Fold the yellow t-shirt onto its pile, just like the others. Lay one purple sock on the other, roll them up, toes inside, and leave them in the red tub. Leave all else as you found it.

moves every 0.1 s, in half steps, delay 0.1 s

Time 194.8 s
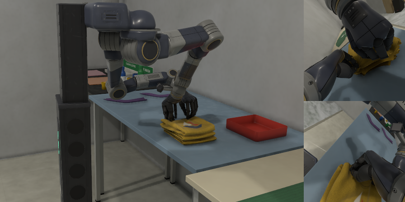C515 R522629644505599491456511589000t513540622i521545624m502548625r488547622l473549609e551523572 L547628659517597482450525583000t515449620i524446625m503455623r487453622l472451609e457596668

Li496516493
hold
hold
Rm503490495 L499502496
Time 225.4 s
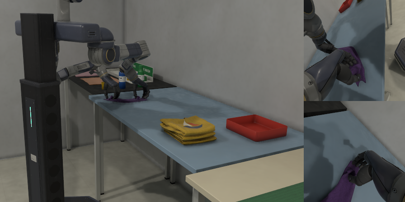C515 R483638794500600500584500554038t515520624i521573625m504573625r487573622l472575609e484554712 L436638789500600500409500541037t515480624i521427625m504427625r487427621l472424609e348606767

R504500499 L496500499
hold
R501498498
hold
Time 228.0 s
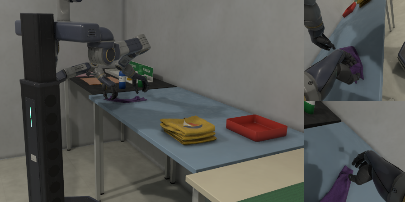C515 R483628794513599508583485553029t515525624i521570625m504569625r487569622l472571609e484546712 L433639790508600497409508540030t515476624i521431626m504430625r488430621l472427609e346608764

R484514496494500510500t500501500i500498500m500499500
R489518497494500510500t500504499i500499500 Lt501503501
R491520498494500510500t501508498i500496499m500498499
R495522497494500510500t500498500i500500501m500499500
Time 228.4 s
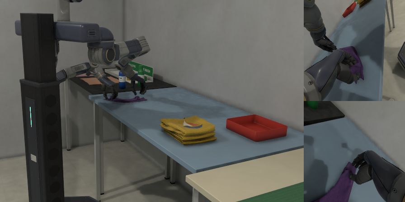C515 R479631794505600503584494554025t515528624i521568625m504568625r487568622l472570609e484549712 L433639790508600497409508540030t515475624i521431626m504430625r487430621l472427609e346608764

R497522497
R499518496499500502500
R497514497
R499512498
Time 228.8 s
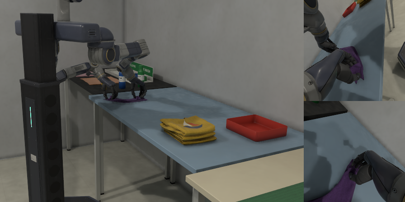C515 R478636794501600500584500554025t515527624i521568626m504567625r487568622l472570609e484552712 L433639790508600497409508540030t515476625i521431626m504430625r487430621l472427609e346608764

R499508498i500500499e496502501 Lt501503500
R499504498e495500504
Lt501504500
hold
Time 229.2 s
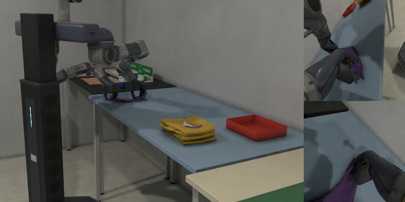C515 R478639794500600500584500554026t515526624i521567625m504567625r487568622l472570609e483553713 L433639790508600497409508540030t515476624i521431626m504430625r488430621l472427609e346608764

Rt500502500i500499500r500494500l501495500 Lt500503500
Rt500506499i500497500m500499500
R501500498t500507499r500496500l500496500
R501500498501500498500t500500499i500502500m500503500r500504500l499503501
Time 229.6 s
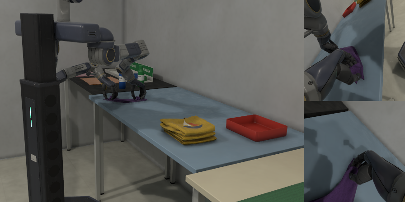C515 R478639794500600500584500554022t515529624i521566625m504567625r487563622l473566609e483553713 L433639790508600497409508540031t515477624i521431626m504430625r487430621l472427609e346608764

R504500499505500495500t500487501i500512500m500511500r500514500l500511501 Lt500502501
R504500501t500480501i500517500m500515500r500519500l500515500
R504500501t500482501i500514500m500513500r500514500l501513499
R504500501m500508500r500509500l500510499
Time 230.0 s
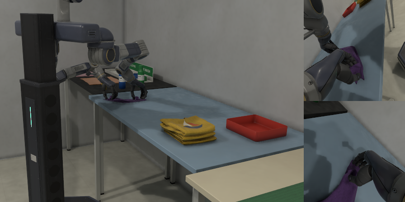C515 R479639794503600502584496554046t515518624i521578625m504578625r487578622l472578610e483553713 L433639790508600497409508540031t515476624i521431626m504430625r488430621l472427609e346608764

R504498501t500494500
R504498501
R504500501l500501500
R504500501
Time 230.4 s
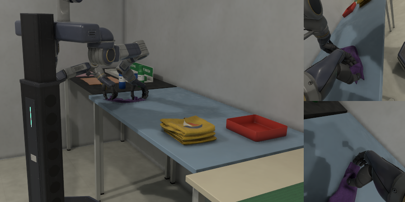C515 R480639795503600502584497554058t515509624i521583625m504583625r487584622l472585609e483554713 L433639790508600497409508540031t515476624i521431626m504430625r487430621l472427609e346608764

R504498501t500501500
R506498500
R506500500
R502500499498500501500
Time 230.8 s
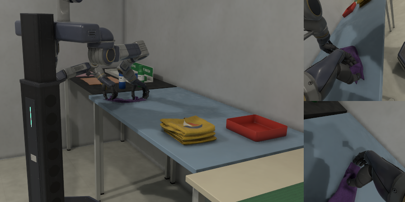C515 R481639796503600502584497554058t515510624i521583625m504583625r487584622l472586609e483554713 L433639790508600497409508540031t515476624i521431626m504430625r487430621l472427609e346608764

hold
hold
R503492497505500496500 Lt499502500
R507486496508500492500
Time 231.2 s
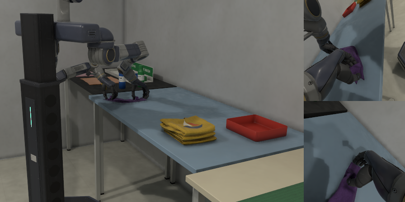C515 R481639796503600501584497554058t515510624i521583625m504583625r487584622l472586609e482554713 L433639790508600497409508540031t515476624i521431626m504430625r487430621l472427609e346608764

R510486497506500490500
R511492501504500493500
R509496504503500495500
R511498503503500495500
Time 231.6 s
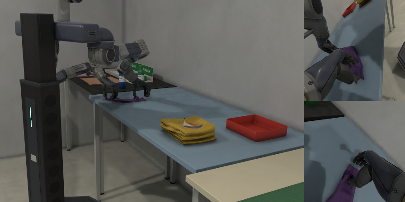C515 R484637796509599506584489554058t515510624i521583625m504583625r487584622l472586609e483553713 L433639790508600497409508540031t515476624i521431626m504430625r487430621l472427609e346608764

R513498503
R514498504501500498500e495500504
R516498506
R514498506502500499500
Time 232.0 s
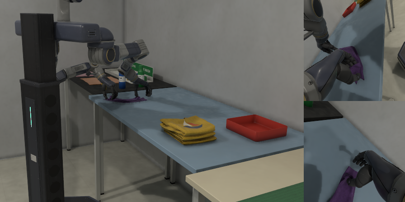C515 R487636798511599507583487554058t515510624i521583625m504583625r487584622l472586609e482553713 L433639790508600497409508540031t515477624i521431626m504430625r487430621l472427609e346608764

R509500502502500499500 Lt500501501
hold
hold
hold
R499494498t500505500i500495500m500496500r500496500l500496500
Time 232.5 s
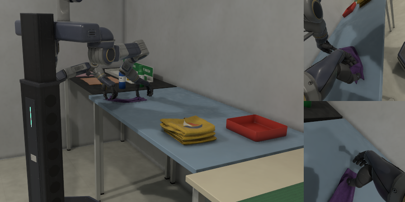C515 R488637798512599508583486554058t515510624i521583625m504583625r487584622l472586609e482553713 L433639790508600497409508540031t515476625i521431626m504430625r487430621l472427609e346608764

R499488498t500512500i500488500m500488500r500488500l500488500
R501484498t500512500i500488500
R501482496t500511500i500488500m500488500r500488500l500489500
R501480496500498500500t500510500i500496500m500490500r500494500l500495500
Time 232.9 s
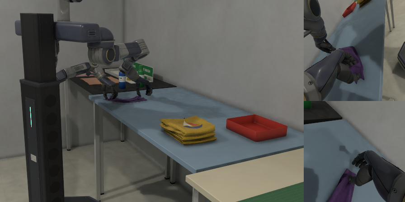C515 R488634798512599508583486554036t515520624i521571625m504573625r487573622l472574609e483552713 L433639790508600497409508540031t515476625i521431626m504430625r487430621l472427609e346608764

R500480494500496500500i500496500m500496500r500494500l501495500 Lt500502500
R500480492500496500500t500503500i500496500m500496500r500496500l501496500
R500480492500496500500i500499500m500499500r500493500l500493500
R502484491500496500500t500507498i500496499m500496499r500494500l500494500e507484494
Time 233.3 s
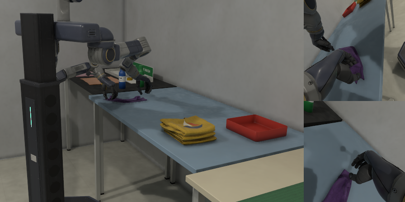C515 R488630797512599508582486556022t515528624i521566625m504566625r487566622l473568609e485549711 L433639790508600497409508540031t515476625i521431626m504430625r487430621l472427609e346608764

R501486487500494500500t500503499i500499500m499500500r500500499l500500499 Lt499502500
R499488482502490499500t501508498i500496499m500499499l500502500
R499490473501486498500t500497501i500500501m500501501r500503500l500503500
R497490461503480497500t500501500i499500500m500499500
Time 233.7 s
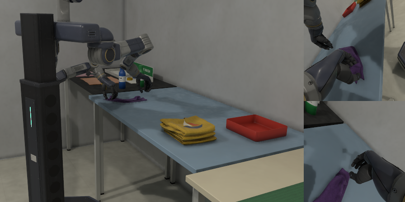C515 R488627794512599509578485561015t516534623i521563625m504564624r487564621l472566609e488545709 L433639790508600497409508540031t515476624i521431626m504430625r488430621l472427609e346608764

R495492452505476496500t499495502i500502501m500501501
R493494444505472495500t500498501i500501500e545486452
R490494441507470494500e550494442
R487496439507468496500e547492439
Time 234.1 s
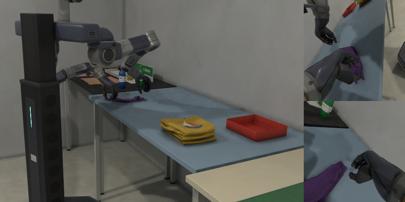C515 R487625784514598515564480574020t515530625i521564625m504565625r487565622l472567609e497540700 L433639790508600497409508540031t515476624i521431626m504430625r487430621l472427609e346608764

R485498438507466496500e540488441
R484498442507468496500e531492448
R484500449507470496500e529500448 Lt500501500
R481502453507470496500e526508451
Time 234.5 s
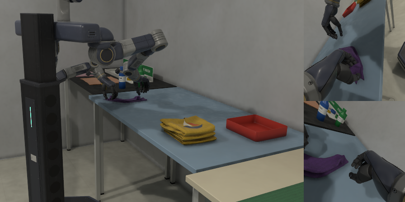C515 R483625771512596524543473586020t515530625i521564625m504565625r487565622l472567609e506538687 L433639790508600497409508540031t515477624i521431626m504430625r487430621l472427609e346608764

R480502458508472498500e524512452
R479504460506474498500
R477506461506474498500
R477508463506474500500
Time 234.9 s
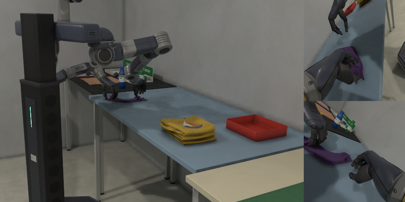C515 R479625762508595532522467592020t515530625i521564625m504565625r487565622l472567609e512540676 L433639790508600497409508540031t515477624i521431626m504430625r488430621l472427609e346608764

R478508465506474500500
R476508467506476500500e514528453
R477508469506478500500e509528458
R480508472506480500500e509524458
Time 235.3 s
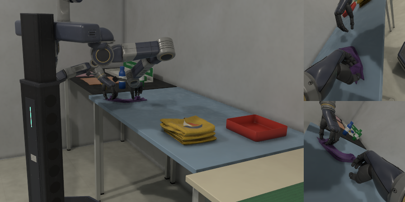C515 R473627755502593537505463593020t515530625i521564625m504565625r487565622l472567609e515546664 L433639790508600497409508540031t515477624i521431626m504430625r488430621l472427609e346608764

R481508476504482501500e506530461
R482508480504484501500e504530463 Le502500499
R483506482504484501500
R485506483502486499500
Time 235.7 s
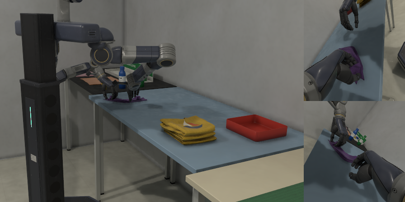C515 R469629750496591541492459591020t515530625i521564625m504565625r487565622l472567609e517552655 L433639790508600497409508540031t515477624i521431626m504430625r488430621l472427609e346608764

R488504487502490499500 Lt500500501
R492502492502494501500
hold
hold
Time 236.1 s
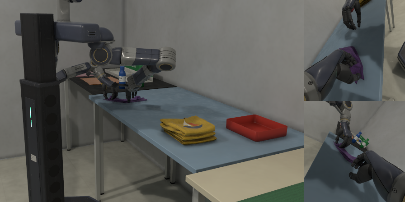C515 R467630748493591542486457589020t515530625i521564625m504565625r487565622l472567609e517556650 L433639790508600497409508540031t515476625i521431626m504430625r487430621l472427609e346608764

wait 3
R498500501 Lt500501500
Lt500501499
hold
hold
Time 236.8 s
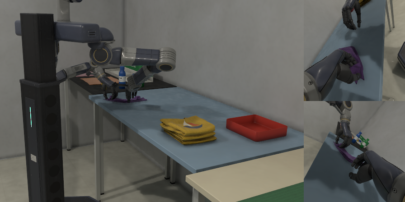C515 R467630749493591542486458589020t515530625i521564625m504565625r487565622l472567609e517557650 L433639790508600497409508540031t515476624i521431626m504430625r487430621l472427609e346608764

hold
L501500498t500497500i500505500m500504500r500504500l501505500
L503500495501500502500i500506500m500505500r500505500
L505502495i500506500m500505500l500505500e500494508
L507500496501500502500t500497501i500506500m500505500r500505500l500505500
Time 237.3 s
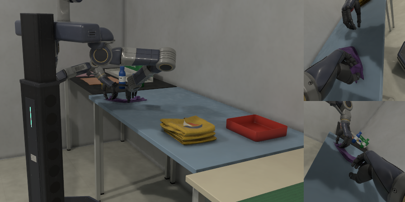C515 R467630749493591542486458589020t515530625i521564625m504565625r487565622l472567609e517557650 L434639790507600497409507540025t515474624i521435626m504434625r488434621l473432609e346608764

L505500496501500502500i500506500m500505500r500505500l500505500
L505500496502500501500t500496500i500506500m500505500r500505500l500505500
L505500495503500503500t500494500i500507500m500505500r500505500l500505500
L505502495t500494500i500507500m500505500r500505500l500505500
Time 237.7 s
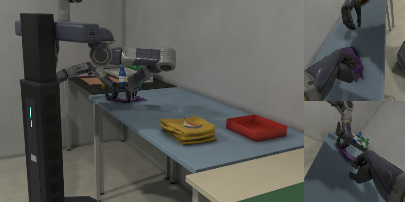C515 R467630749493591542486458589020t515530625i521564625m504565625r487565622l472567609e517557650 L435639789505600498409505540016t515472625i521442626m504440625r488439622l472437609e346607765

L505502496501500502500t500495500i500507499m500505500r500505500l500505500
L503502497t500494500i500507499m500505500r500505500l500505500
L501502498501500502500t500493499i500507498m500505500r500505500l500505500
Lt500493499m500505500r500505500l500505500
